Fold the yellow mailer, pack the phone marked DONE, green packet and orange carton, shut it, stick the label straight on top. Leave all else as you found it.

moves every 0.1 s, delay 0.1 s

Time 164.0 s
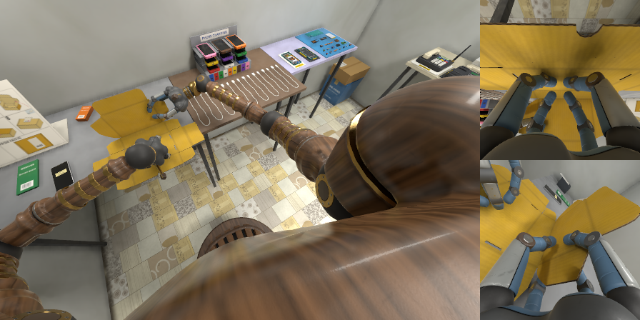C561 R391647400414526456453494588029t500476679i526497679m500524679r475514678e532627367 L396663356466576555468546417028t500523677i523501678m500475679r475500679e344615246 E474561

R510503478513493506500i497506500r501480501 Li522505507
R507505479512492506500r501476501 Lt500523508
R506506479511492505500i497506499r501473501 Li523504507
R505507478511491504500i497507499r502470500 Li523503508
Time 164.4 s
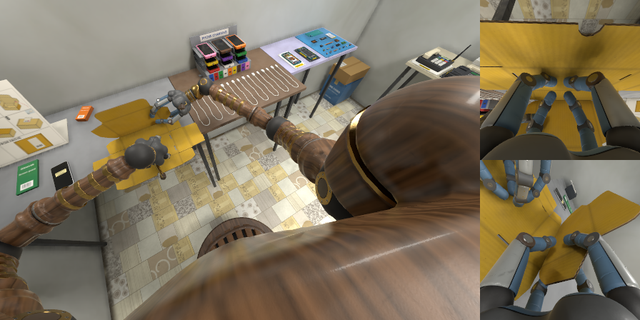C561 R395647394415527454447468579029t500476679i525497680m500524679r475519678e538632364 L396662356466576555468546417029t500523677i523501678m500475679r475500679e343615246 E474561

R505508476510491504500i497507499r503467500 Lt500522508
R506508473508493502500i497508499r503463500e506506495 Li524502508
R508509470505494499500r504459499e510507495
R507511470502495497500i498508499m500498500r505453499e508507495 Li525502508
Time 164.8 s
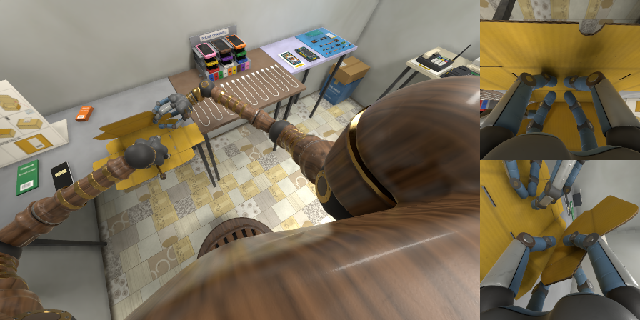C561 R399648387417530453444449565031t500476679i523498679m500527679r473527677e542635362 L396663356466576555468545417029t500524678i523502678m500475679r475500679e343615246 E474561

R505513473500496496500i499509499r505447499 Lt500521508i525501508
R504515473499496495500m501494499r506444498 Lt500520508
R503517473498495494500i500512499m501493498r507441497 Li525498508
R501516475m501491497r507440497 Lt500518507i524498508
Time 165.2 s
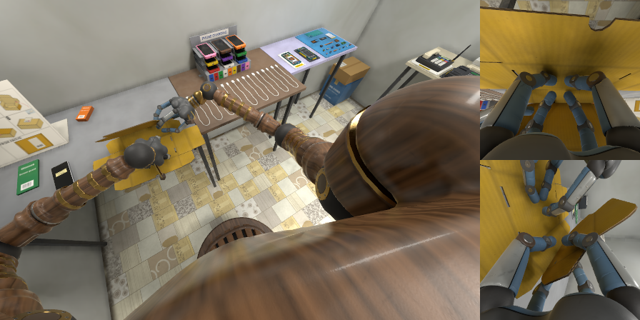C561 R402649383418536456444442558034t500476679i523495679m500530681r473529676e548638360 L395662355466577554468545416031t500526679i525503679m500475679r475500679e343615247 E474561

R498513479493496494500i501513499m501490497 Lt500516507
Ri501514499m501489496r508440496 Li522499508
Ri502515500m501488496r509440496 Lt500515506i522498507
R496511482t500498500i504516500r508440496 Lt500514506
R493509488490497496500t500492500i511517500m502494496r502440496 Li521499507
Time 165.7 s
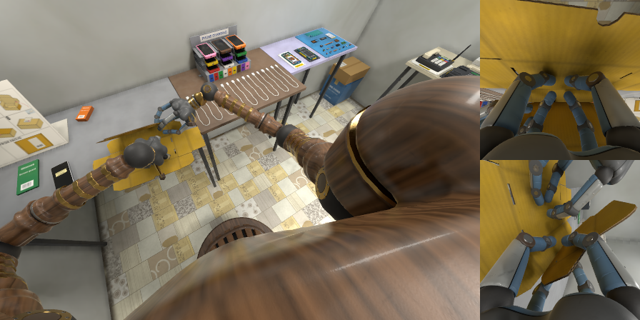C561 R403650382418538457443440556034t500476679i522496678m499530681r473529676e549638359 L395662355466577554468544416031t500526679i526501679m500475679r475500679e343614247 E474561

R490506497490499497500t500487500i519517500m502501496r495440497 Lt500514506
R488503504490501497500t500488500i522516500m501503496r491441497 Lt500513506
R487500509492502498500t500493500i519511500m502505497r490442498e487491507 Li520500507
R488499512492503499500i514509500m500507500r493447497e488491507 Lt500513506
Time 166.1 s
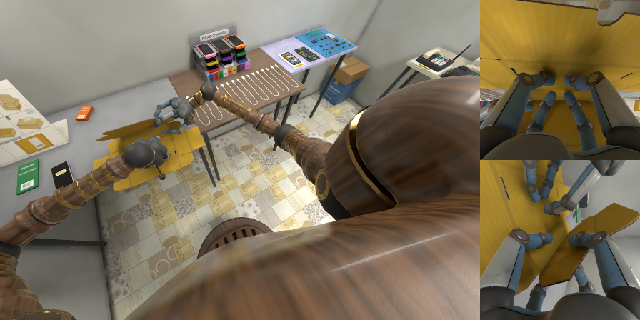C561 R401649385417535457445442560046t500465679i535506677m501530677r468522675e546638360 L395662355466577554468544416030t500525679i526499680m500475679r475500679e343614247 E474561

R490499514490504499500i509508500m499506502r496453496 Lt500513505
R490500515488504497500i505507501r499460496 Lt500513505i519502507
R491500516486505496500i502506501r501465496
R491501516483505495500i500505501m500501501 Lt500512505i518503506
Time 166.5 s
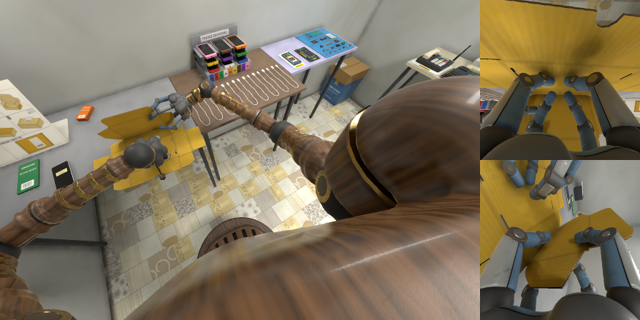C561 R396648393414531459449448568055t500462679i545508677m500537678r459499677e542635363 L396662355466577554468545417030t500524679i526498680m500475679r475500679e343614247 E474561

R491503516481505494500i499504501r503473496
R491505515480505493500i497503501r503474496 Li517505506
R491507514481505493500i495502500r503477496 Lt500512505i517506506
R490510513481504493500i494501500r502480497 Li516507505
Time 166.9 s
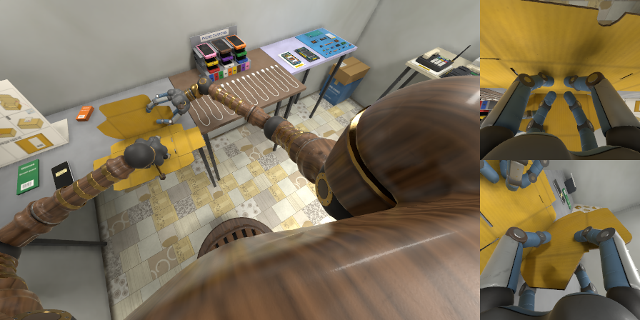C561 R392647401413527459452469582056t500462679i546506679m500538679r461489677e535631365 L396662355466577554468545417029t500524678i527497680m500475679r475500679e343615247 E474561

R490512512481504493500i492500499r502483498e478486507
R490512512481504492500i490500499r500486499 Lt500511505i516507505
R490512511482503492500i488499498r498489500 Li515508505
R492508506487502495500i488499497r497492500
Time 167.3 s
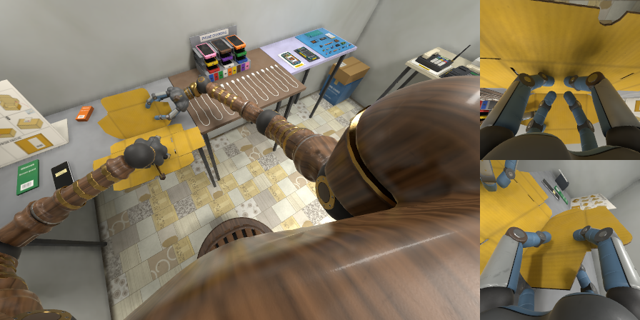C561 R388651408413524457455496589056t500462679i545503681m500538679r465484676e525625368 L395662355466577554468545417030t500524679i527498680m500475679r475500679e343614247 E474561

Ri490498497r497495501 Lt500510504
Ri492499497r498498501 Li514509504
Ri494499498r498500501
Rr499502501 Li513510504
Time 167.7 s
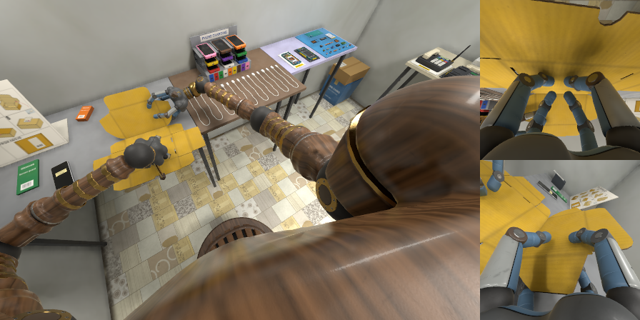C561 R386652410413523456456507590056t500462679i536501679m500538679r462482678e521622368 L396662356466577555468545417030t500524678i527498680m500475679r475500679e343615247 E474561

R500497501502501501500i498500499r499503501 L498511506501498500500
R502493504505501503500i501500500r499505501 L498510509501496500500i512511505
R502491506506501504500i504500501r500509500 L497510511501495501500
R500492507505500503500i505500501r501511500 L497510511501495501500t500509504
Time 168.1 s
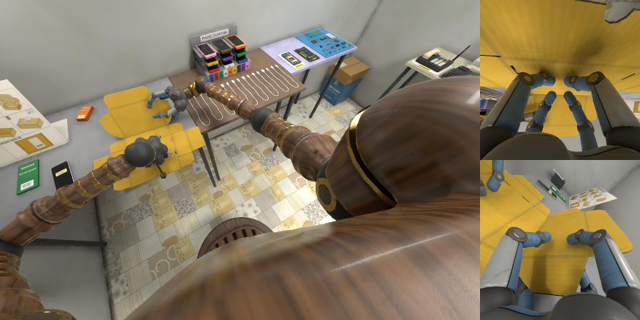C561 R386651410413523457457503590056t500462679i532500677m500538679r461486679e522623368 L396662357466577554470546416030t500525678i526501679m500475679r475500679e344615248 E474561

R496495507504499502500r501511500 L496510511501495501500
R492497507503497501500i503500501 L495510511501495501500i514504506
R490499508501496500500 L495510511501496501500t500508504i515503506
R489499508500496500500 L495510512501497501500
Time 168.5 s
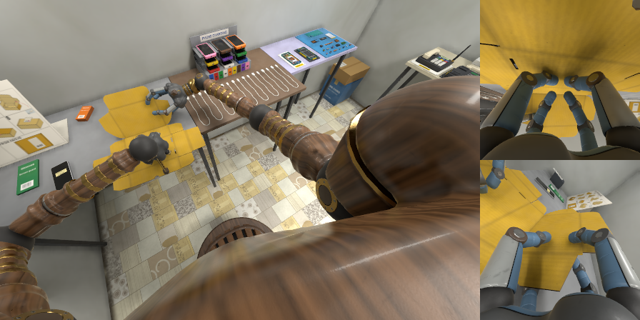C561 R385648413413523457455496589056t500462679i537500678m500538679r462499679e518619369 L394662360462577551476545414030t500525678i523506678m500475679r475500679e346617253 E474561

R490501509500497500500 L495510512501497501500i516501506e504501508
R493501509 L496510511t500508504i517500507e502500506
R496499504 L496510509i518500507
L497510506t500508504i518499507
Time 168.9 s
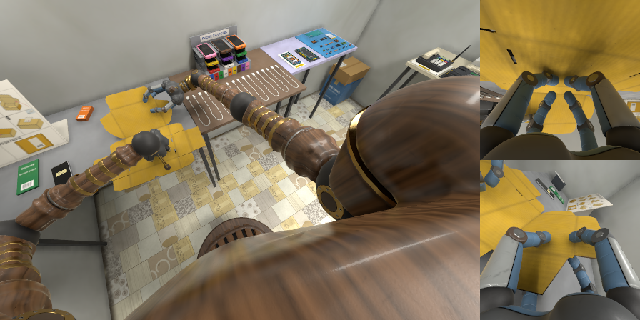C561 R381649417415522453451496587056t500462679i538500679m500538679r462499679e499605368 L393662363460577549479545413030t500525678i522506678m500475679r475500679e348617256 E474561

Li519498507
R502499500500500500500 Li519497507
Li520496508
Li520495508
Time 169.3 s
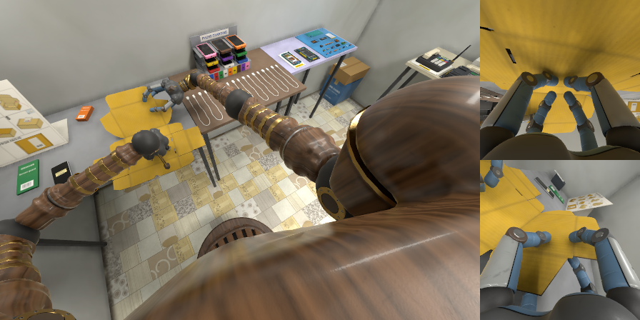C561 R380648418415522453451496587056t500462679i538500679m500538679r462499679e495602368 L393662364460577549479545413029t500524678i523504678m500475679r475500679e347616256 E474561

R502500497
Li520497507
hold
R503500498499501499500 L500505501501501500500t500510505
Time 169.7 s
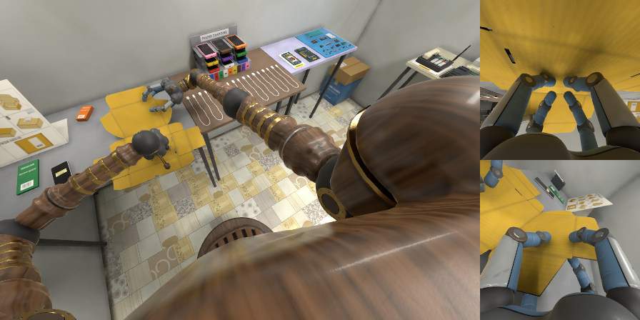C561 R380648418415522453451496587056t500462679i538500679m500538679r462499679e495602368 L393662364460577550479545413028t500523678i524499679m500475679r475500679e348617256 E474561

R504500496496502498500 L501499496501504500500
R506500495493503497500 L501493491501507501500i518502505
R507498494492504496500 L502493485500511501500t500508503i514504504
R508497493491505496500 L504496480500513500500t500503501i507505502
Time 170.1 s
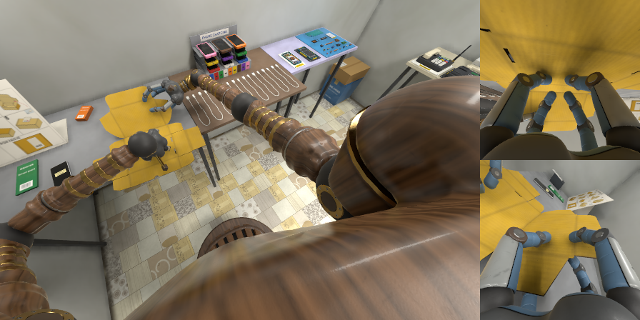C562 R381649417414523454453503588056t500462679i538500679m500538679r462499679e504608368 L393661362462576552474546415035t500529682i534496683m500475679r475500679e346615252 E474561

R508498493491505496500 L503501482500511500500t500495497i502505500
R507499494491505496500 L502505488500508500500t500493496i497505499
R506500495490505496500e513507500 L502508494t500493497i495505499
R506501496490505496500e512506500 L502511498i495506499
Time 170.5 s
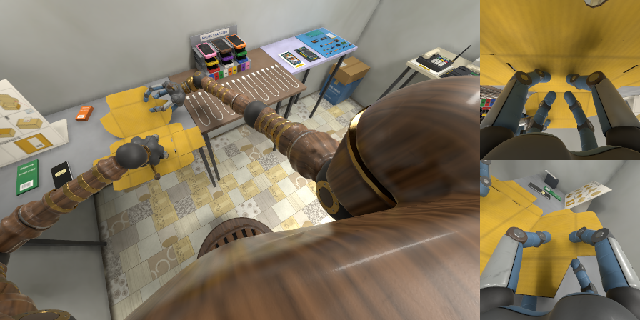C561 R384648415412523457461518590056t500462679i538500679m500538679r462499679e516617369 L394660356471576558461546420034t500528680i536497683m500475679r475500679e341612241 E474561

R507501496491504496500e511507499 L500512499i497507499
R507500495491504496500e511508499 L499513499i499508500
R506497491492502497500e509505500 L499513500t500503501i501509500
R507494487493498497500 Lt500506503
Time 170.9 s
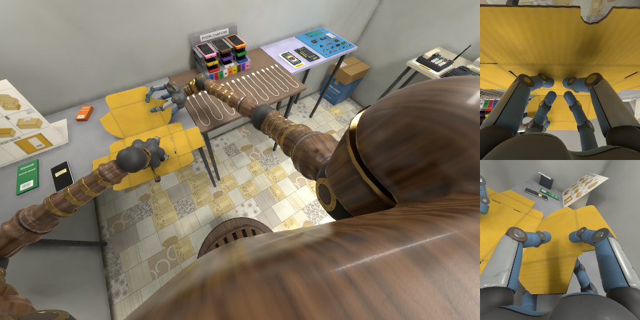C561 R386649413411523461469534589056t500462679i538500679m500538679r462500679e523621369 L395663355472576559460546421025t500520677i524495678m500475679r475500679e341613240 E474561

R507494484496496498500 L500509501499501500500t500509504i506511502
R508496482498496499500 Lt500511505i507512503
R509498480501496501500r498495500 Lt500513506i508512504
R509498479503495502500i497504499r496488501 Lt500514507i509513505
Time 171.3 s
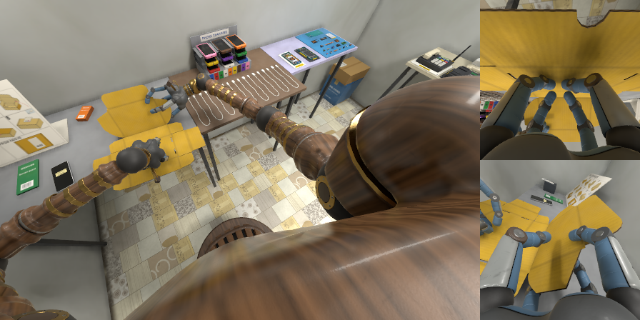C561 R389646408413523456467540586056t500462679i540497679m500538679r466510678e528623369 L395664355473576558459546421023t500518675i521495676m500475679r475500679e341613239 E474561

R507499478504495502500i497505499r494484501 Lt500514507i510514505
R506501478505495502500r493480502 Lt500515507
R506503478505496501500i497506499r491477503 Lt500515507i512512505
R505504478504496501500i497507499r490475504e510507496 Lt500516507
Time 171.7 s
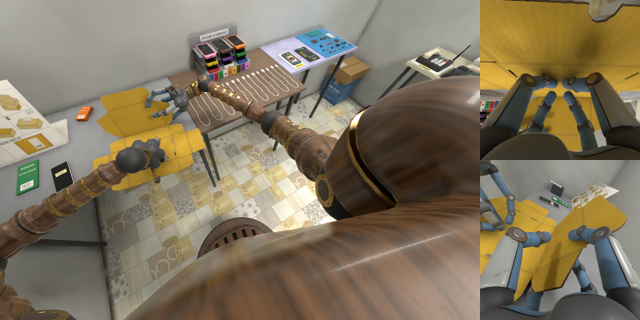C561 R392645401415523453460529587056t500462679i539497679m500538679r468516676e532627367 L395663354473577558459546421026t500520676i520502677m500475679r475500679e341613240 E474561

R505505477504496501500r489473504 Lt500517507i515508506
R504504478504496501500i498507500r488471504 L499511503t500517508i517506507
R502503482501497500500i499507500r488469504 Lt500518508i519505508
R499503488i500508500r487468503 Lt500518508i520505508
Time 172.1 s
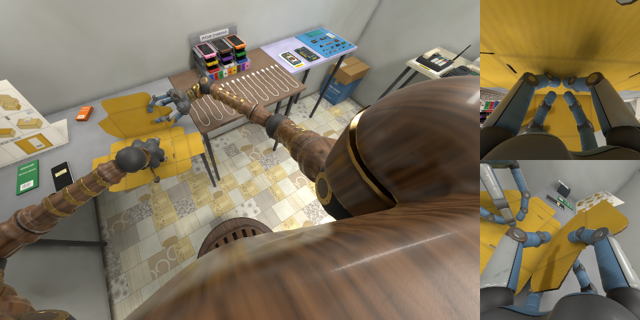C561 R395646395416525452455516588056t500462679i536498678m500538679r466515676e538630365 L394663354472577558459545421027t500522677i518507676m500475679r475500679e341612240 E474561

Rr487465503 Lt500519508i522504508
R498503491495499498500i501508501r487463503 Li523503508
Ri502508501r487461503 Lt500520508i525502508
Ri503509501r486459502 Lt500521508i526501509
